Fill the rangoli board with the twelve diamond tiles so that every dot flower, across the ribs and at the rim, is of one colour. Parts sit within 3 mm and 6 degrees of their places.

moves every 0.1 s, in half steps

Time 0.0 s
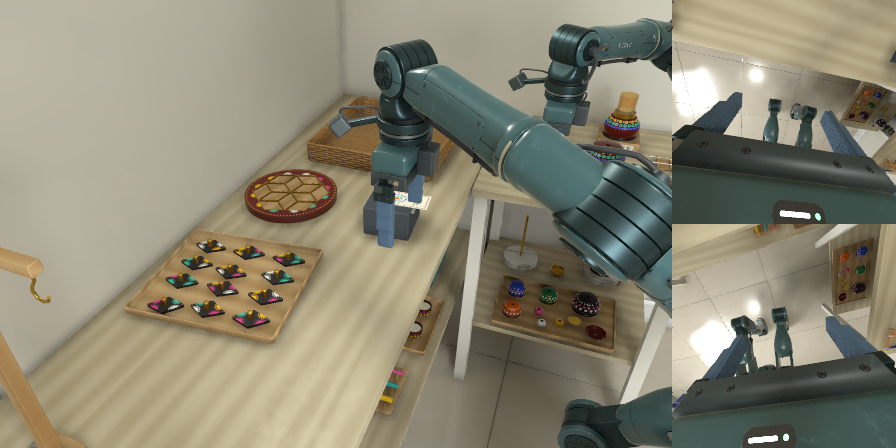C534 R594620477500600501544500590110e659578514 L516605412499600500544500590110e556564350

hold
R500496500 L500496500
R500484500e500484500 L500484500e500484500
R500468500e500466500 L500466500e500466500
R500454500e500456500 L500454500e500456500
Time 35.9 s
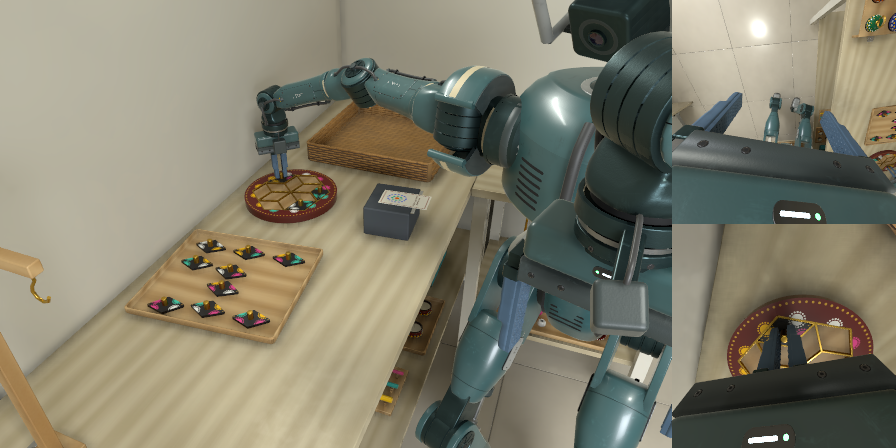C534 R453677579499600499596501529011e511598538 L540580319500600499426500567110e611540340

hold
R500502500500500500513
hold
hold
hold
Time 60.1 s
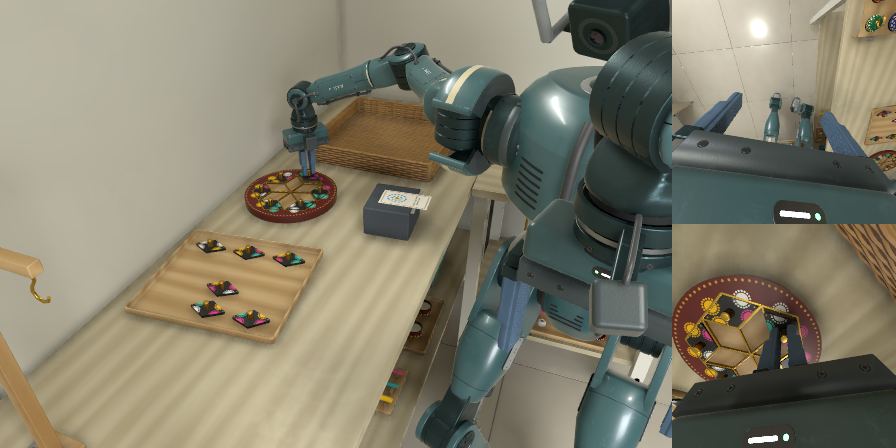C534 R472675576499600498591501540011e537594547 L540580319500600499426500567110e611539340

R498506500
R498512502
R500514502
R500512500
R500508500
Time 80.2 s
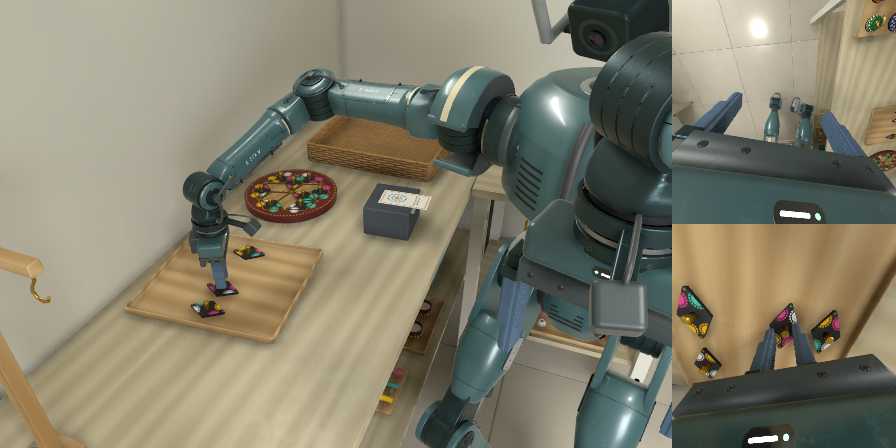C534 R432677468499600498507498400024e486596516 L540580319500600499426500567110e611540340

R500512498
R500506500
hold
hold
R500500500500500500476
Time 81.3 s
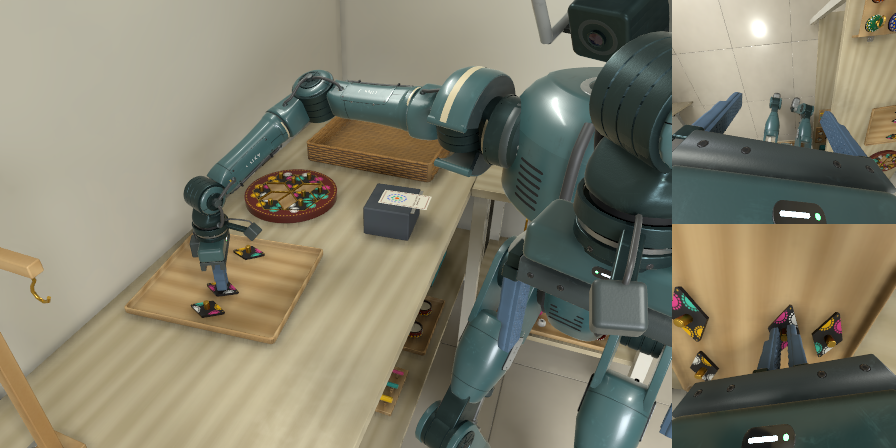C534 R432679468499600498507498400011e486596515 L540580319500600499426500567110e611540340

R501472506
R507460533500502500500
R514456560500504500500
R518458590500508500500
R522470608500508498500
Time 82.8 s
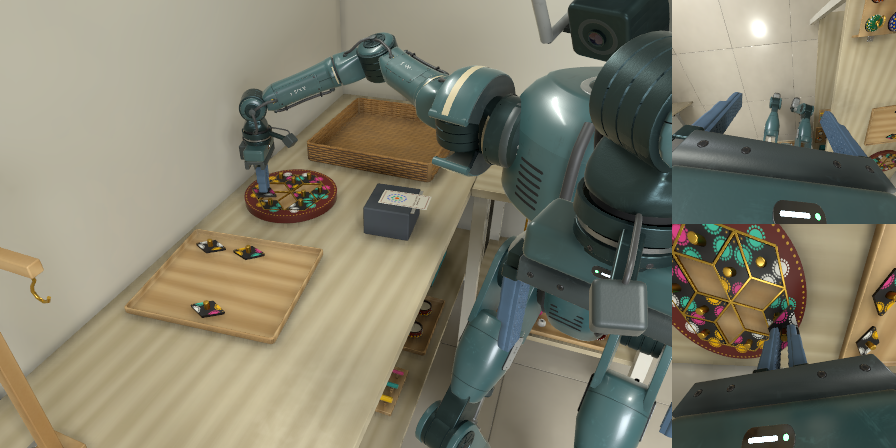C534 R448666546499600498486498401011e520587542 L540580320500600499426500567110e611540340

R523506603502508500500
R519510586500508500500
R514512562
R508514535
R503516514
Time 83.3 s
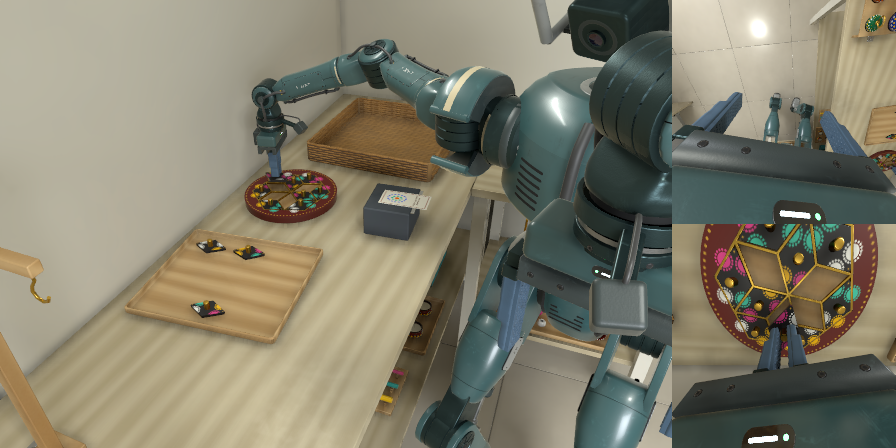C534 R452669566499600498481498402011e520590543 L540580320499600499426500567110e611540340

R499516504
R500516500
R500514498
R500510498500502500500
R500508500
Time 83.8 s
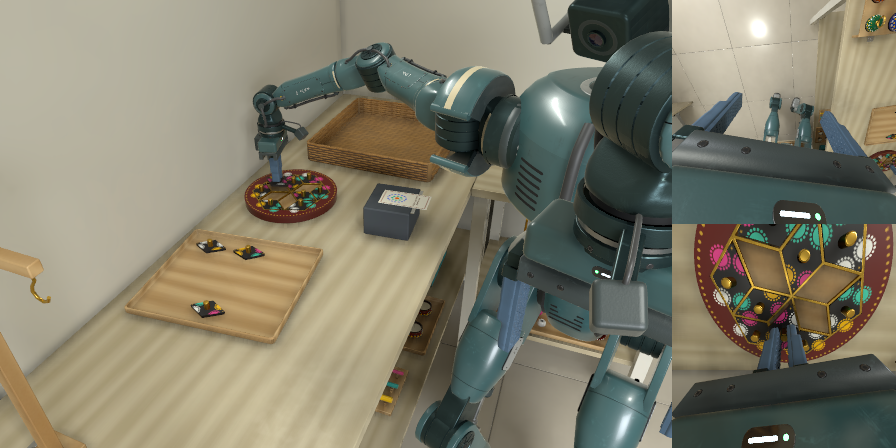C534 R452673567499600499481498402011e519592542 L540580319500600499426500567110e611540340

R500506500
R500504500
hold
hold
hold
R500506500
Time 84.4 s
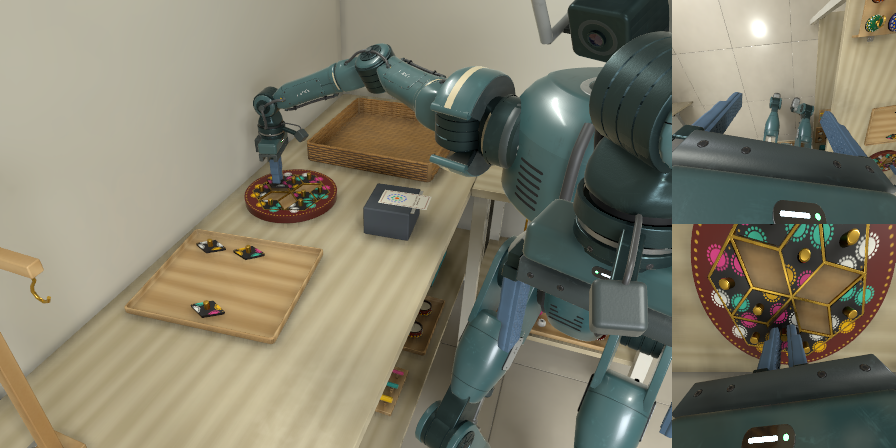C534 R452674567499600499480498402011e519592542 L540580319500600499426500567110e611540340

R500514500
R500516500
R500514500
hold
hold
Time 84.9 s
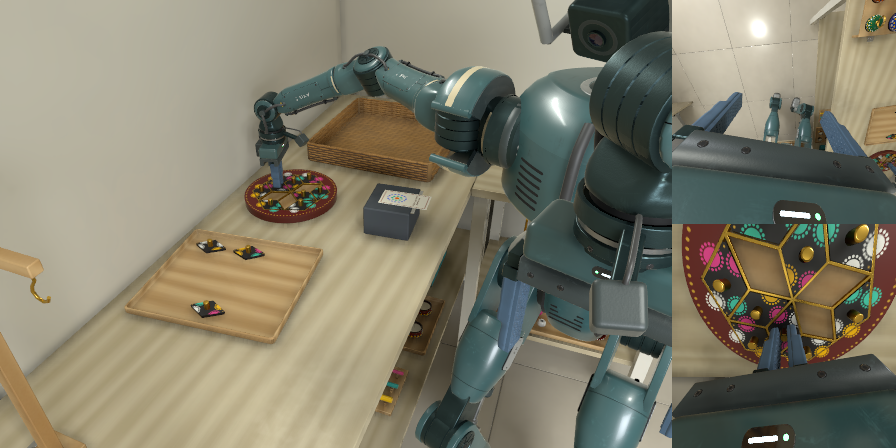C534 R452677567499600499480498402011e518594542 L540580319500600499426500567110e611540340

hold
R500502500500500500513
hold
R500500500
hold
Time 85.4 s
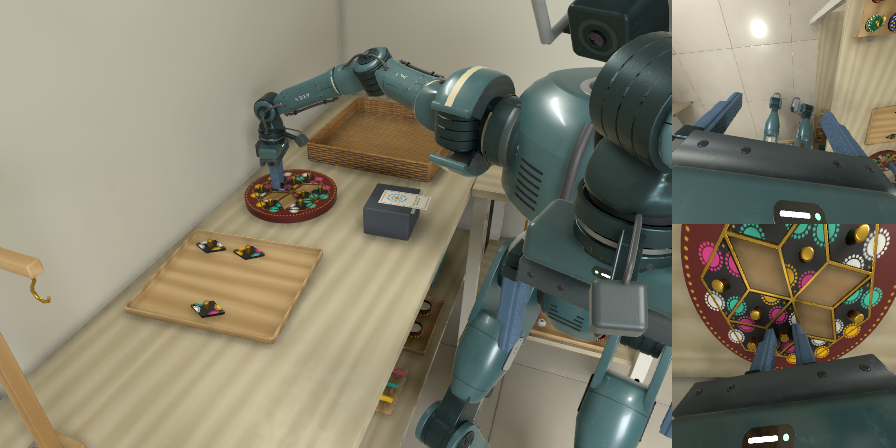C534 R452677567499600499480498402024e518594542 L540580319500600499426500567110e611540340

R500492500
R500480500
R493468485
R477460460e498484500
R460464433e487488495
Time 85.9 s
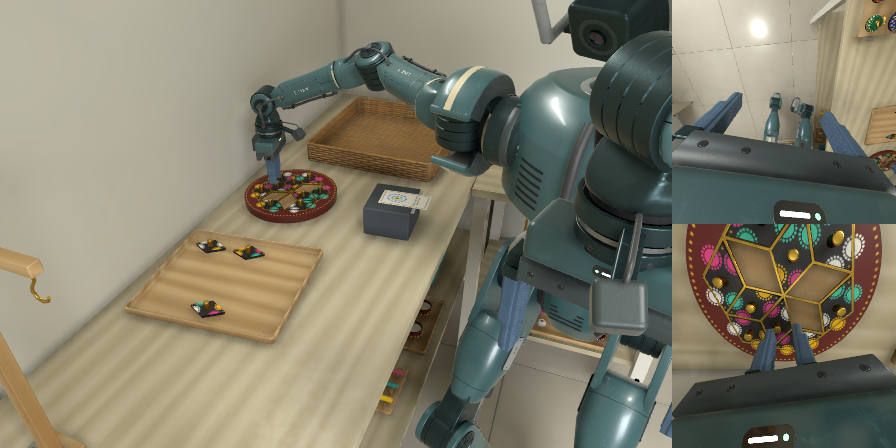C534 R450671563499600499480498402024e519591542 L540580320500600499426500567110e611540340

R447476411e475490487
R440488399e461496480
R439494395e455500475
R439498395e448502469
R440502397e445510465
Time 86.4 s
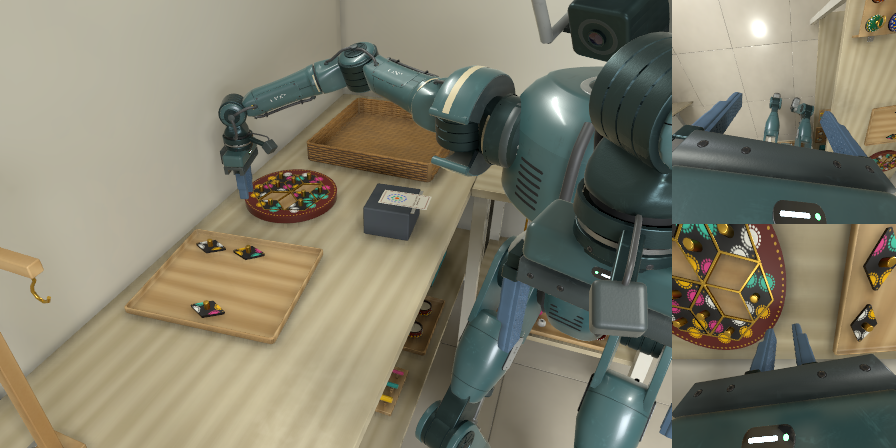C534 R435667536499600499480499402024e508589536 L540580319500600499426500567110e611540339

R439504395
R440504397
R446506406
R453510418
R467516444
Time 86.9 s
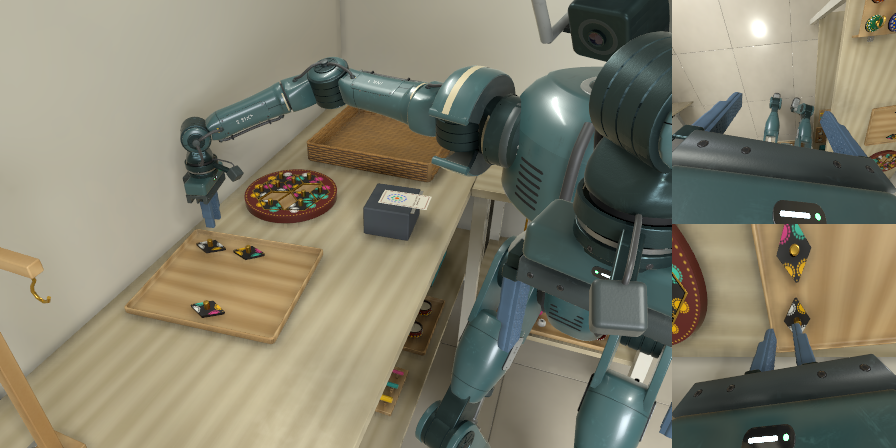C534 R420668509500600499480499402024e492593523 L540580319500600499426500567110e611540340

R484522475
R497518495
R500508502
hold
hold
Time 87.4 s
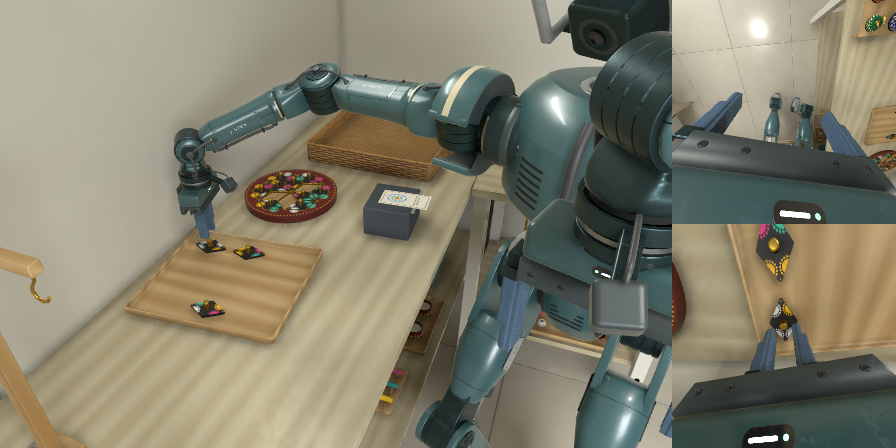C534 R418672506499600499480498402024e489594520 L540580319500600499426500567110e611540340

R502512502
R502524502
R502530500
R500528500
R500522502
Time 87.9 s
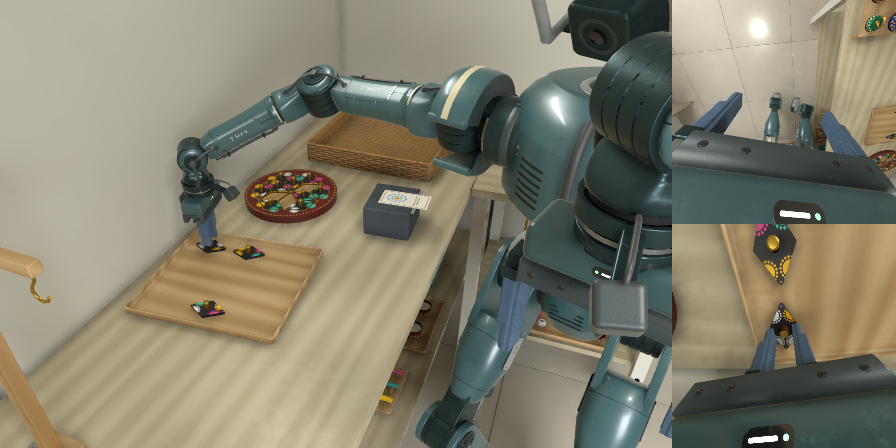C534 R419678506500600498480498402024e488595518 L540580319500600499426500567110e611540339

R500512500500500502500
hold
R500502500
hold
R500500500500500500476
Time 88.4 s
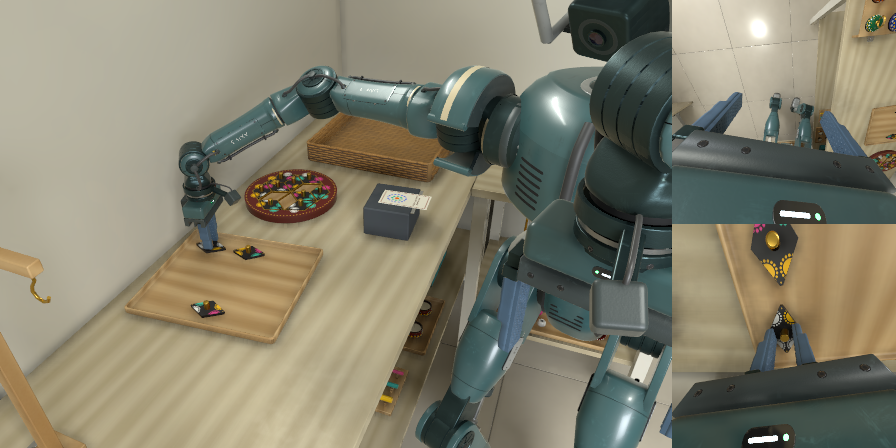C534 R419679506499600499480498402024e488595518 L540580319500600499426500567110e611540339

hold
hold
hold
hold
hold
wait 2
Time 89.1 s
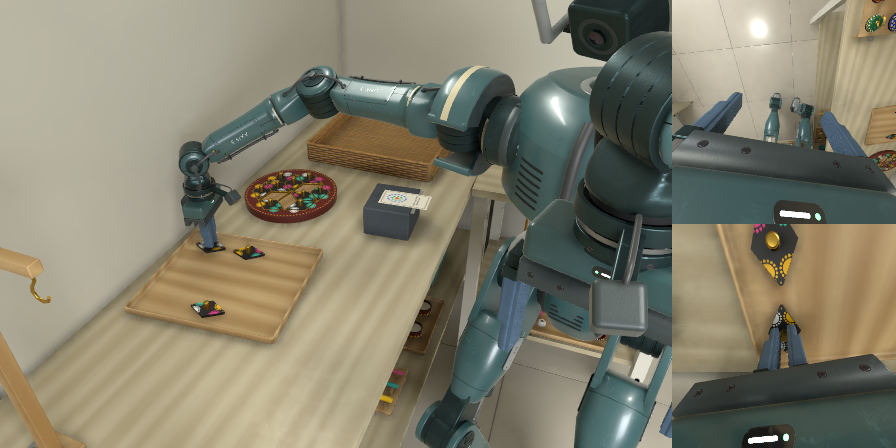C534 R419679506499600499480498402011e488595518 L540580319500600499426500567110e611540339

R500486500
R503472505500498500500
R518462527500488500500
R534456552500478498500
R550458575500470498500
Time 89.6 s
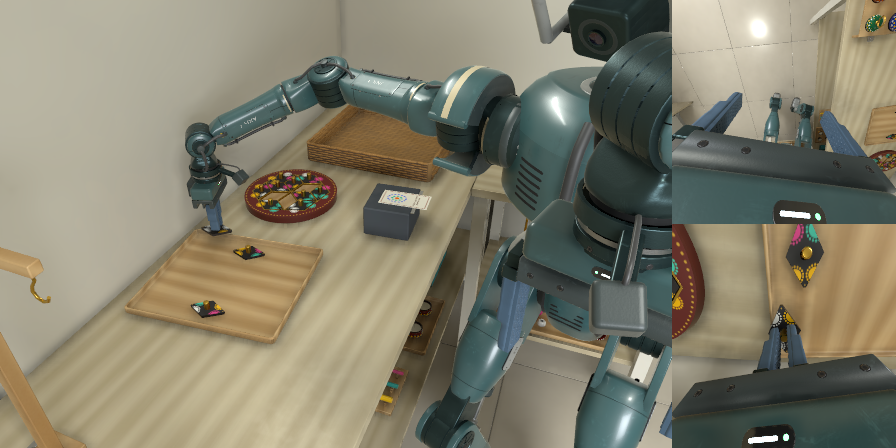C534 R424670514499600499492498400011e493592525 L540580319500600499426500567110e611540339

R561468591500464500500e569484562
R567478596500462500500e572490557
R567486598500460498500e570494548
R568494600500458498500
R565500598500460500500
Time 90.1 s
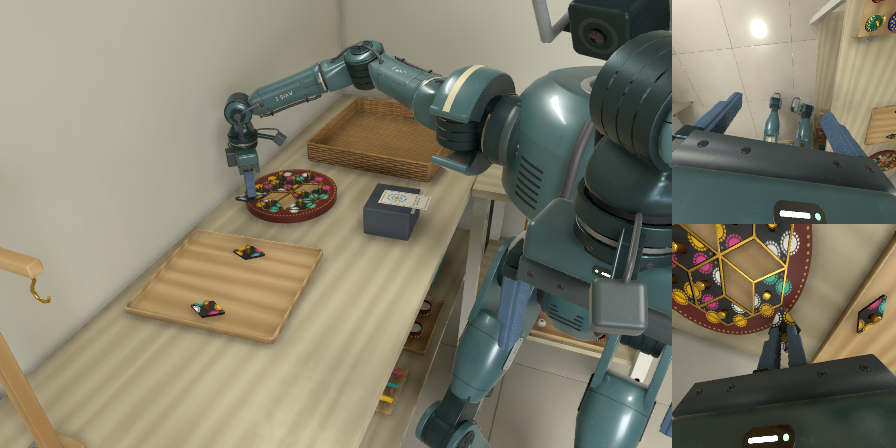C534 R441666541499600498529499404011e513589539 L540580320500600499426500567110e611540339

R561504591502464500500
R552508574502470500500
R534512552500478500500
R519516529500488498500
R507518513e502510500
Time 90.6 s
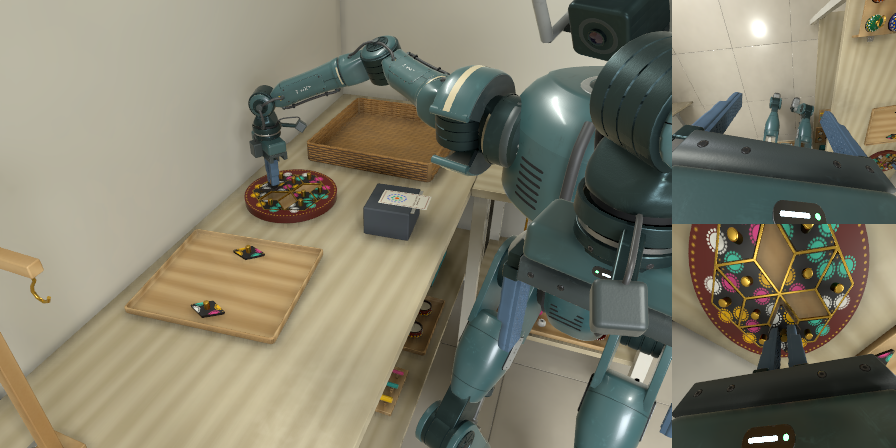C534 R451670556499600498548499412011e522588543 L540580319500600499426500567110e611540339

R500518502500498500500e502512500
R500516498
R500514500
R498510500
R500508500
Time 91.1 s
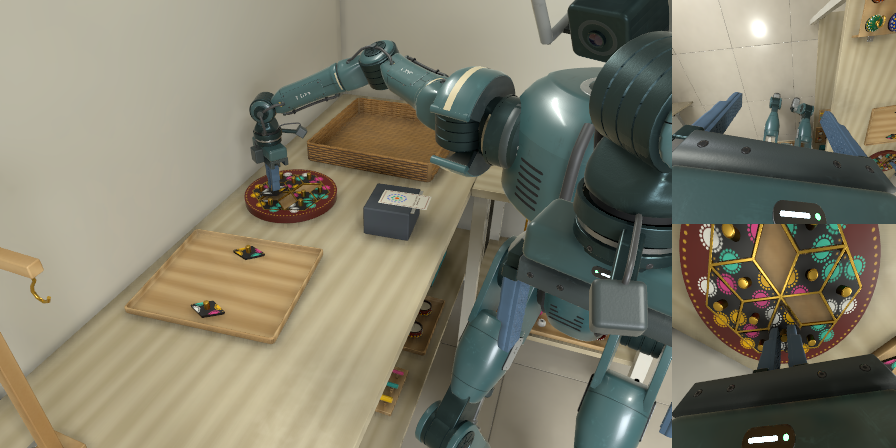C534 R451673556499600498549499413011e521591543 L540580319500600499426500567110e611540340

R500506500
hold
R500502498
hold
R500500500
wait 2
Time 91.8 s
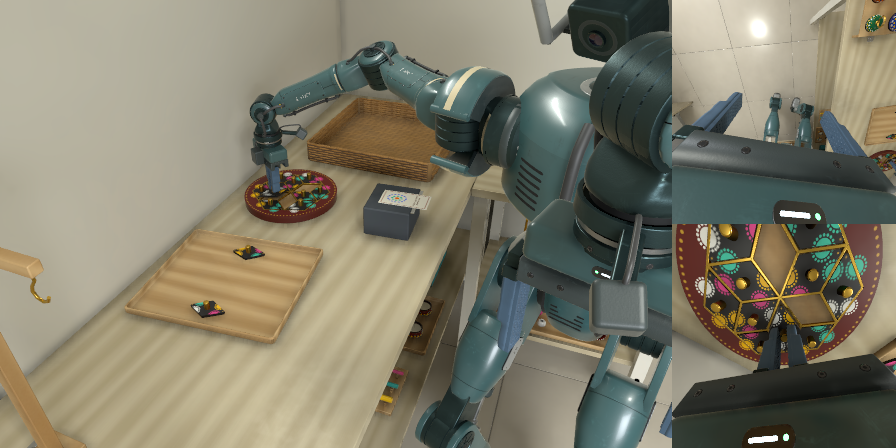C534 R451674556499600498549499413011e521591543 L540580319500600499426500567110e611540340

R500506500
R500510500500498500500
R498514500
R500514500
R500508500
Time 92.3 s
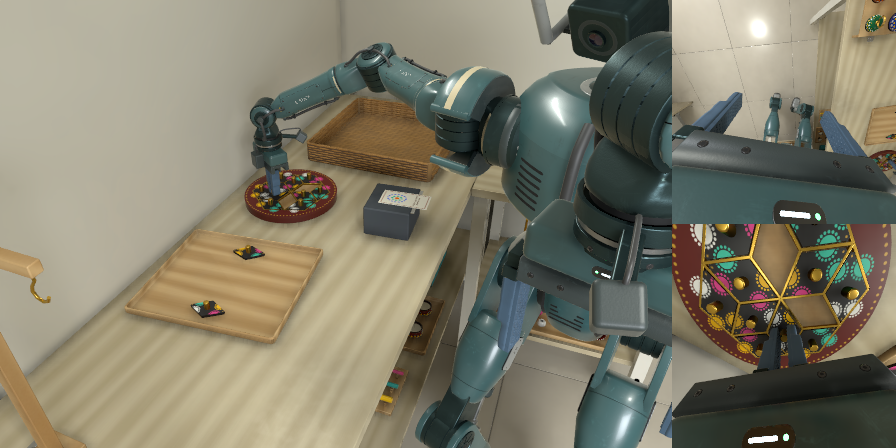C534 R451677556499600498550499413011e520592542 L540580319500600499426500567110e611540340

hold
hold
R500500500500500500513
hold
hold
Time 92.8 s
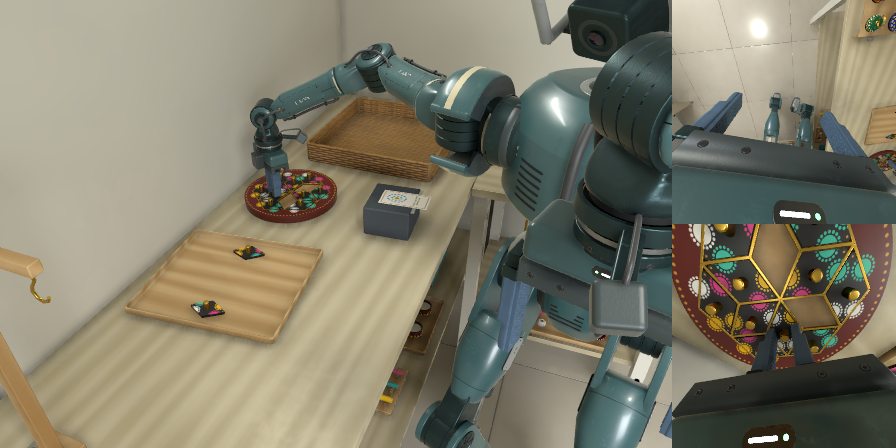C534 R451677556499600498549499413024e520592542 L540580319500600499426500567110e611540340

hold
R500498500
R500484500
R499470494
R492464463
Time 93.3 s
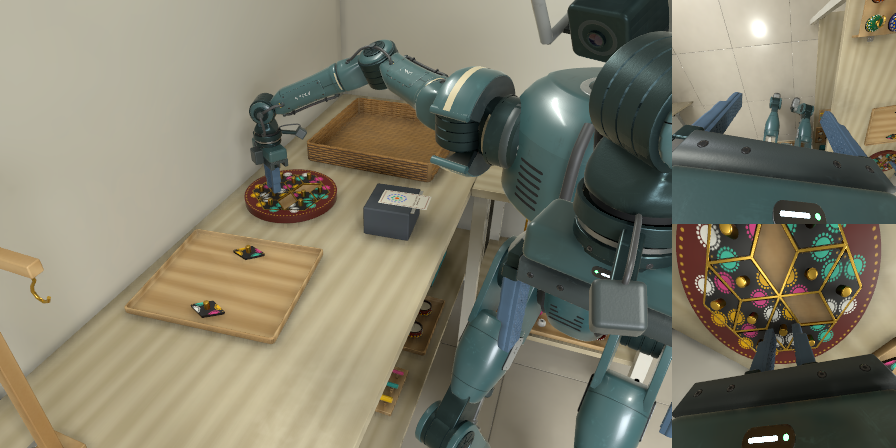C534 R451673555499600498549499413024e520590543 L540580320500600499426500567110e611540340

R479464427e504484499
R473472399e488488494
R470484384e475496489
R468494376500500500500
R468500376
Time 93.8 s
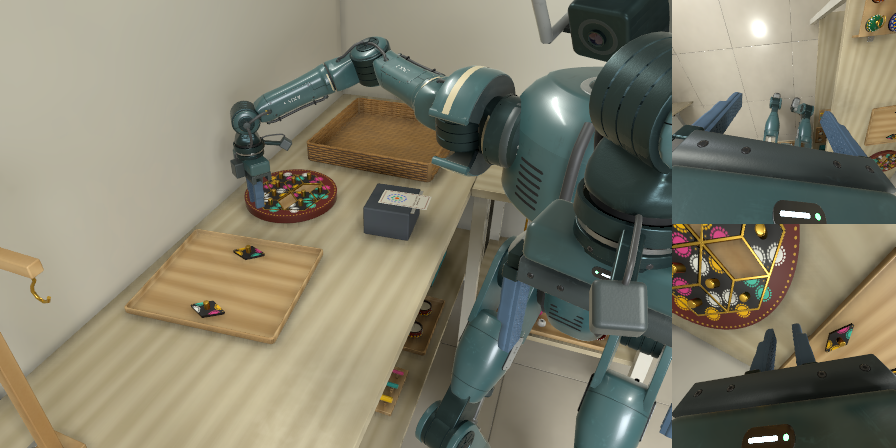C534 R444667525499600499550499413024e516588540 L540580319500600499426500567110e611540339

R468502376
R468502376
R468502376
R470502376
R470502376
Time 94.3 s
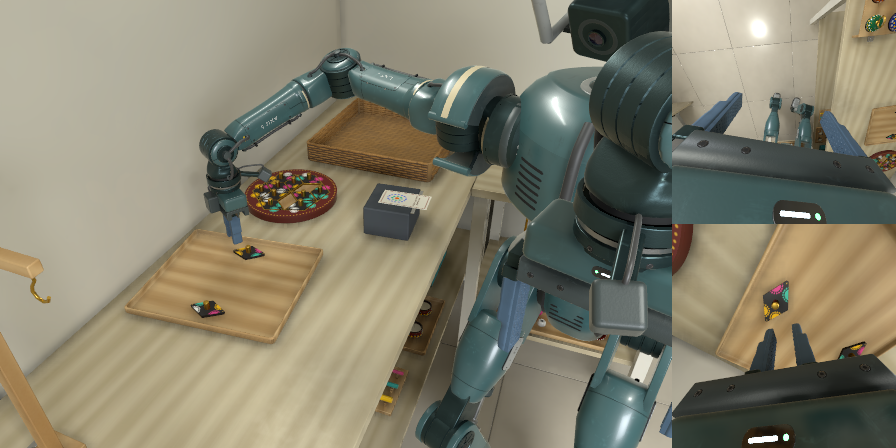C534 R436667490499600499550499413024e499590530 L540580319500600499426500567110e611540340

R468502376
R468504376
R471504379
R473506389e446514426
R478512411500500502500
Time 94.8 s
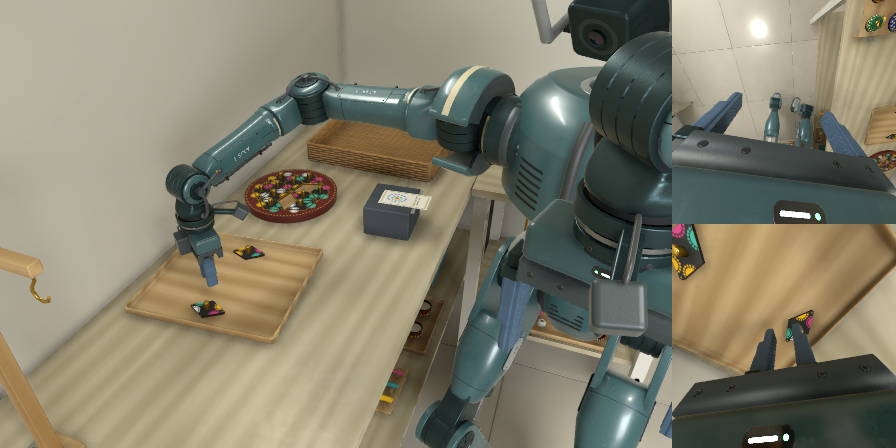C534 R428668458500600499550499413024e483595511 L540580319500600499426500567110e611540340

R485518444
R496522480
R500514498
hold
hold
hold
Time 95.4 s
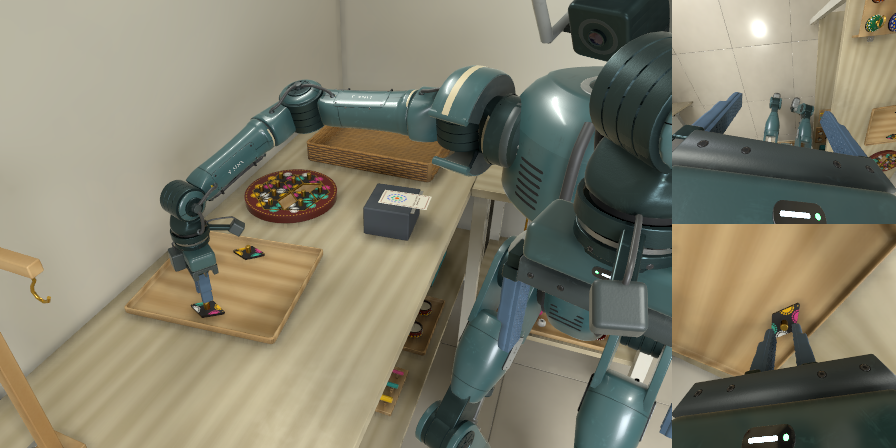C534 R427672453499600499550500413024e480597505 L540580319500600499426500567110e611540339

R500510500
R500522500
R500528502
R500526502
R502520500
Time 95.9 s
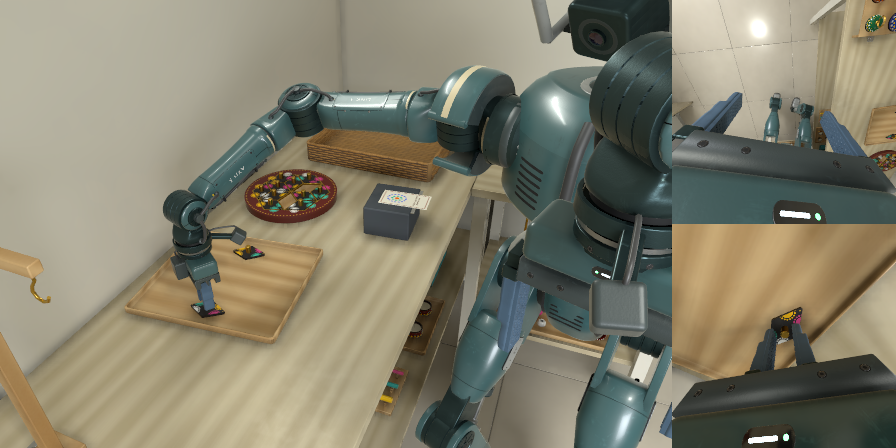C534 R427677453499600499550499413024e479598504 L540580319500600499426500567110e611540339

R500512498
R500506500
hold
hold
R500500500500500500476
hold
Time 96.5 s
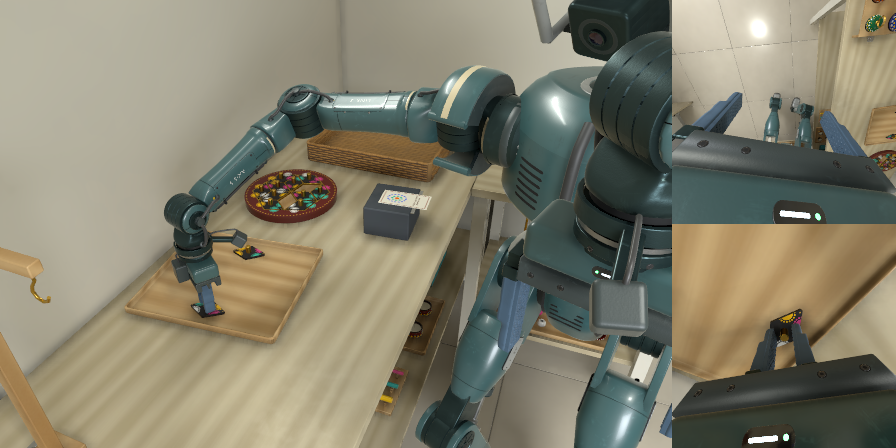C534 R427679453499600499550499413019e479599503 L540580319500600499426500567110e611540339

hold
hold
hold
hold
R500486502
R502472508500496500500
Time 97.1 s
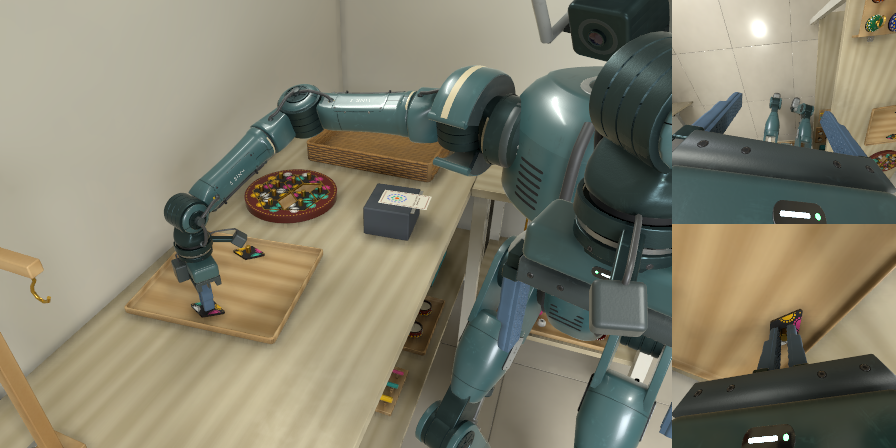C534 R427678453499600499550499413011e479598504 L540580319500600499426500567110e611540339

R511460530500484500500
R521456559500468500500
R530460586500454500500
R536470605500444498500
R540480612500440498500
